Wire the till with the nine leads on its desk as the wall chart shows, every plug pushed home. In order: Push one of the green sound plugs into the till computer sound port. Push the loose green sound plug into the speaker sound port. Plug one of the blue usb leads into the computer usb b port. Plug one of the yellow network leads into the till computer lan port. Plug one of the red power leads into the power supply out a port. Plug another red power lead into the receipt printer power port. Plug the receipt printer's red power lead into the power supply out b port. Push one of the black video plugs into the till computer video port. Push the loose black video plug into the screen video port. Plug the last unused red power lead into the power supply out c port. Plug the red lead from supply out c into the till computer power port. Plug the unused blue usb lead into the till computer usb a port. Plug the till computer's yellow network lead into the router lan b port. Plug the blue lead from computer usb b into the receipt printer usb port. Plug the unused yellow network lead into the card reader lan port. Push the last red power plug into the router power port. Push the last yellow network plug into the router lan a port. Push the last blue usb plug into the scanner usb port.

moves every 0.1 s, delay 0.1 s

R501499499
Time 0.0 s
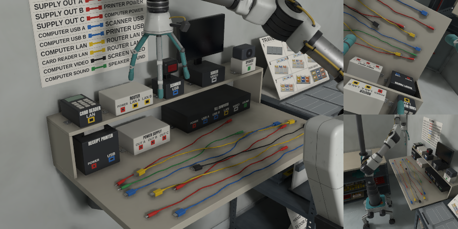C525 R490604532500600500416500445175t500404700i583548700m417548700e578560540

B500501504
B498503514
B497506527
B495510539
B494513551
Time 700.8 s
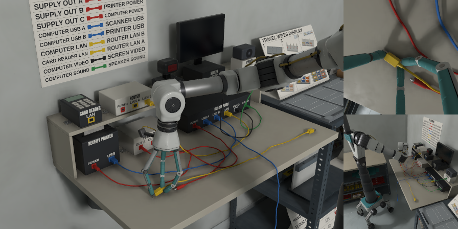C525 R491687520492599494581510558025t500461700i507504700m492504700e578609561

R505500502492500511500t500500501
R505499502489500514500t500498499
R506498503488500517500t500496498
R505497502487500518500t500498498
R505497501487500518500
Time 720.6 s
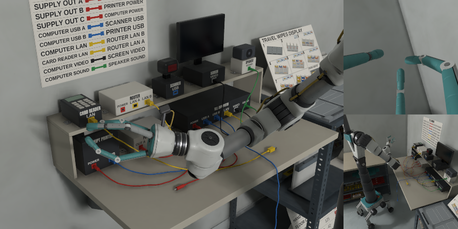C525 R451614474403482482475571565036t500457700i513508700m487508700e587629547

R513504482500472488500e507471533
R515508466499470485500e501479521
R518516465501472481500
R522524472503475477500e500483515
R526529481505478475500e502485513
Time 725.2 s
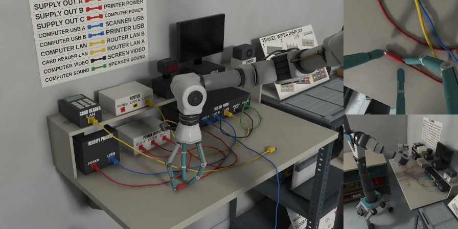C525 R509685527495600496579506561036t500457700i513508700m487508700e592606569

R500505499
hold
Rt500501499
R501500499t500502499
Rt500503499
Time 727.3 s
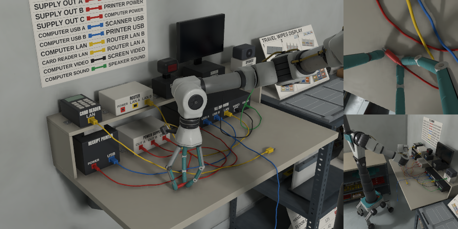C525 R510688527495600497579506561024t500459698i508503700m495501701e593607568

Ri492502496m499506496
Ri493503495m498508496
Ri501501499m498503500
Ri504499501m500499502
Ri505499503m501496503
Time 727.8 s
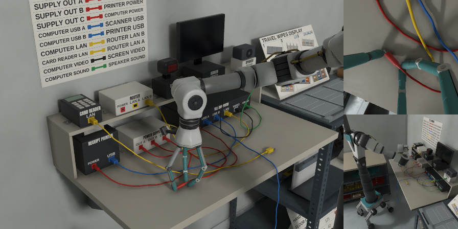C525 R509688527495600497579506561028t500458699i503505697m492508697e592607568

Ri503499502
hold
R501499499499500501500m500497501
R501498500497500504500m500497501
R503498500494500508500m500497501
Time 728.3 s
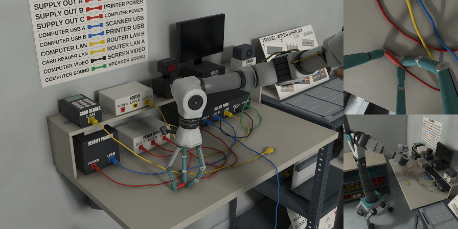C525 R509688527495600496579506561027t500458699i507504699m493505699e593607568

R504498501490500512500
R505498502487500516500m500501500
R505497503486500518500m500503499
R506497503486500518500
R505497502486500518500
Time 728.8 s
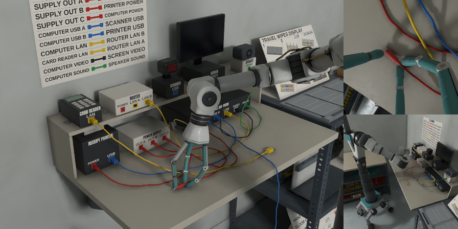C525 R510687527477596482576529559027t500458699i507504699m493503700e608606573

R505498502486500518500
R504499502485500519500
R505499502485500519500
R504499502486501519500
R504500502486501518500
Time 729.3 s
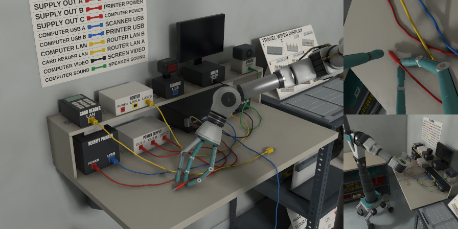C525 R510686527451578461561563548027t500458699i507504699m492505699e631604574

R503501502486501518500
R503501502486501519500
R503502502486501519500
R503501502488501517500
R502500501492501512500
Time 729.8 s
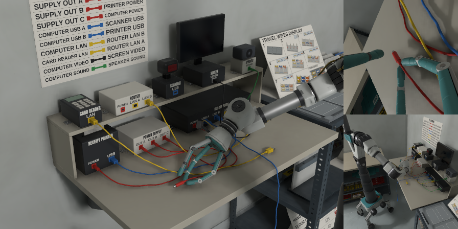C525 R510685528433552447542585532027t500458699i507504699m492505699e644618563

hold
hold
hold
hold
hold
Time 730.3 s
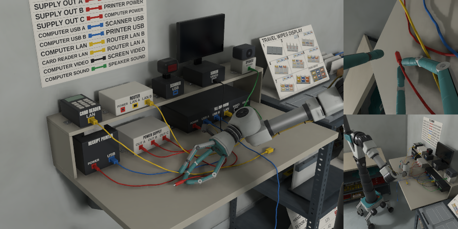C525 R510685528429544445535590527027t500458699i507504699m492505699e646621559

hold
R500498498
hold
hold
hold
Rt500508500
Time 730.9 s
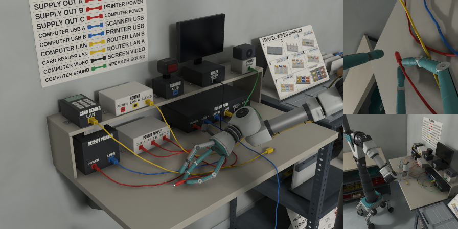C525 R510684528429544445535590527027t500458699i507504699m492505699e646621559

Rt500505502
Rt500505502
Rt500506501
Rt500508500
Rt500509500
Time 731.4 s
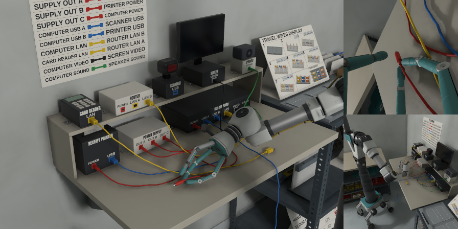C525 R510684528429544445535590527020t500469701i507504699m492505699e646621559

Rt500508500
Rt500509499
Rt500509499
Rt500509499
Rt500508499
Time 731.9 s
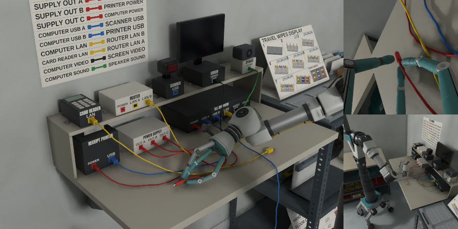C525 R510684528429544445535590527011t500482700i507504699m492505699e646621559

Rt500506499
hold
Rt500504500i498499500m502498500
hold
hold
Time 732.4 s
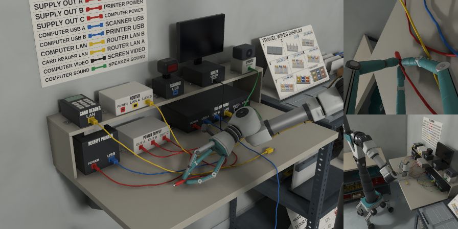C525 R510684528429544445535590527005t500490699i507504700m493504700e646621559

Ri497499500m503498500
Ri496498499m504498499
Rt500502500i495497499m505497499
Ri494497498m506497498
Rt500503500i493497497m507496497
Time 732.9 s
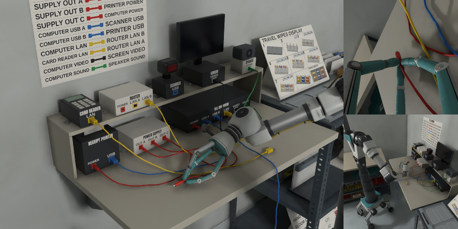C525 R510684528429544445535590527003t500491700i506503700m494503700e646621559

Rt500503499
Ri494498497m507497497
hold
hold
R502491499
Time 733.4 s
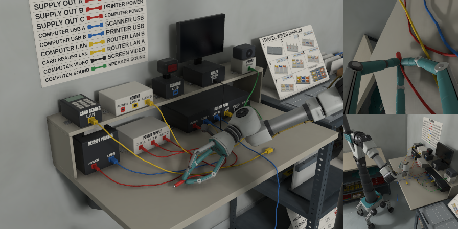C525 R510684528429544445535590527003t500491700i506503700m494503700e646621559

R504483501
R509478505
R514479509
R515483510
R513488509
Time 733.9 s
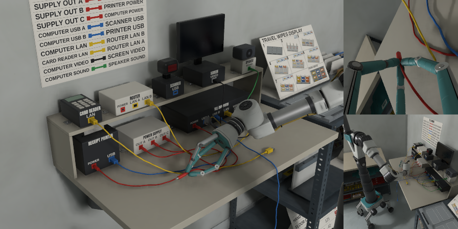C525 R513678530429544446535590527003t500491700i506503700m494503700e649616562

R508493505
hold
hold
hold
R498493497499504501500
R496486496499509502500
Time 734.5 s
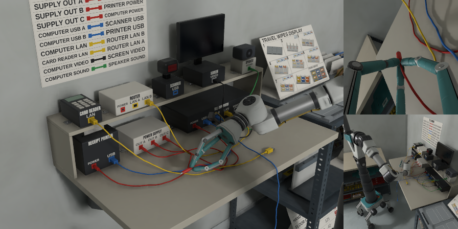C525 R516675532429544446535590527003t500491700i506503700m494503700e652613563

R493479494499516503500
R491475493499520504500
R489472492498522504500
R488471492498522505500
R487471494499523505500
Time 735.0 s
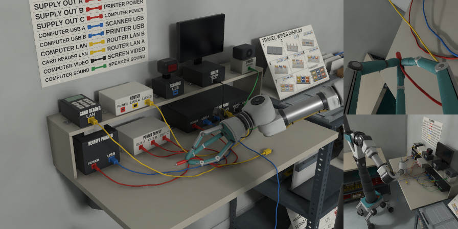C525 R512667531417540462536592517003t500491700i507503700m494503700e658612561

R486473494499523505500
R484474496499523505500
R482475498499523505500
R480477500500523504500
R478479501501523504500
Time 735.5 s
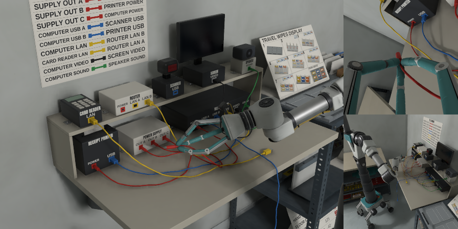C525 R505655532406533492533594503003t500491700i507503700m494503700e656611563

R478481502501523504500
R477482503501523504500
R477483504501523504500
R475484506501523504500
R472486511501523503500
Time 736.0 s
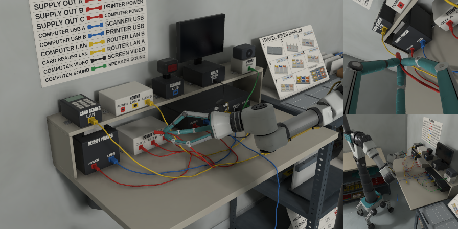C525 R495647536407527525526596493003t500491700i507503700m494503700e643627555

R468489516501523503500
R464493522502523503500
R461496527502522503500
R463499528502518502500
R468500527501513501500
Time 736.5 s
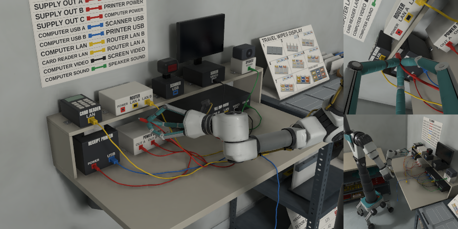C525 R479643548422521558517598487003t500491700i507504700m494503700e615644536

R476502524500507501500
R482501520500504501500
R489501513
hold
hold
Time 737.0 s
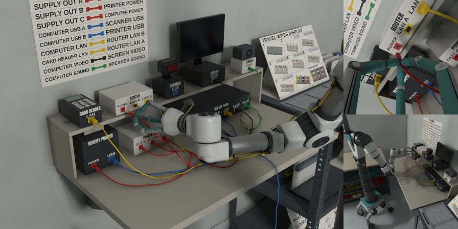C525 R470644558428520566515598486003t500491700i507504700m494503700e607644535

hold
R498498501500502500500
R494499504500503500500
R492499506500504500500
R492499506500505499500
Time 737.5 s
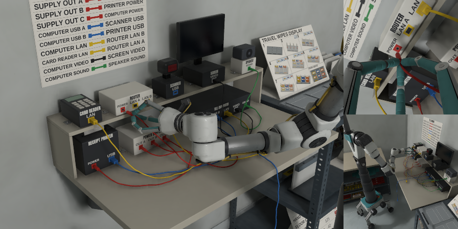C525 R469644560429520567515598486003t500491700i507504700m494503700e606644534

R493499505500504500500
R494498504500504500500
hold
R499498500
hold
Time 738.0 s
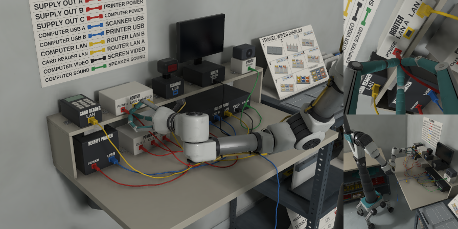C525 R466644562433521571514598485003t500491700i507504700m494503700e600644532

hold
R500499499
R499499500
hold
R499498500
R499498500
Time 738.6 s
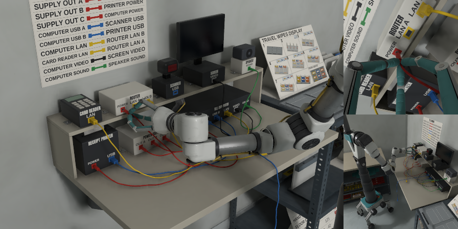C525 R466644563433521571514598485003t500491700i507504700m494503700e600644532

R499498500
R499499502
R498499503
hold
hold
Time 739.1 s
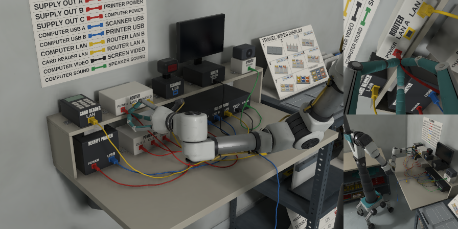C525 R465644563433521571514598485002t500492700i507504700m494503700e599644532

hold
R499500502503501502500
R498501502506502505500
R497502503508502507500
R497502503508502507500
R497501503506502505500
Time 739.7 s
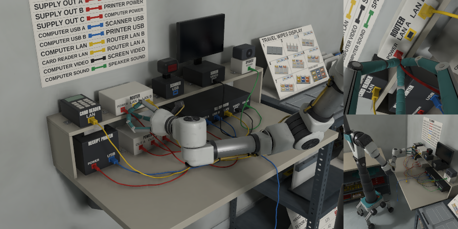C525 R465644564433514573509599490002t500492700i506504699m494503699e599644532

hold
hold
hold
hold
R499499505t500500499i499499501m500500501
R498499507i498499501
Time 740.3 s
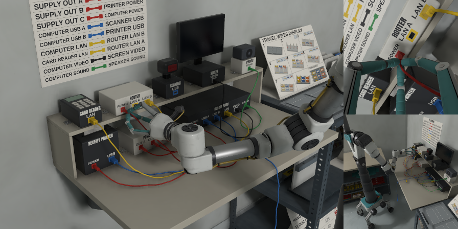C525 R464644564434507575505600495002t500491700i506504699m494503699e599644531

R497499508i498498501m500499500
R498499506t500502500i496497499m502497498
Rt500502501i495496498m503496498
R498498504t500503502i495495497m505495498
hold
